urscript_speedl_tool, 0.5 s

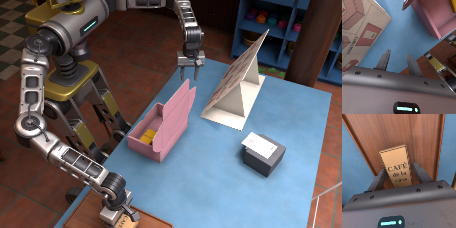R -157 1004 512, -1 100 0, -45 -1 -89, 74. L 90 862 1098, 0 100 0, -100 0 -7, 46. Base. Camera 1023, 1 70 71, 100 -1 0

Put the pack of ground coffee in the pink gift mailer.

speedl(in_tool([-0.002, 0.000, 0.001, -0.01, 0.00, 0.00]), a=5) # right
rq_move(148) # right
speedl(in_tool([0.000, 0.000, 0.000, 0.00, 0.00, 0.00]), a=5) # left
rq_move(148) # left
set_base([0.000, 0.000, 0.000])
